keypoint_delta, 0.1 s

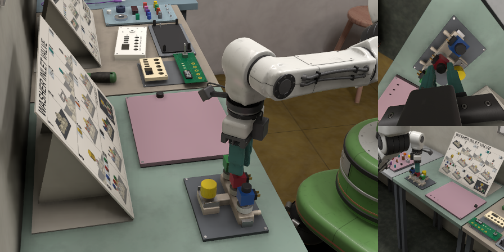R 113 650 855, 0 100 0, -46 0 -89, 25. Base. Camera 744, 1 55 84, 100 -2 0

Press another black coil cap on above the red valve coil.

R500493500488500477511500522 B500500500
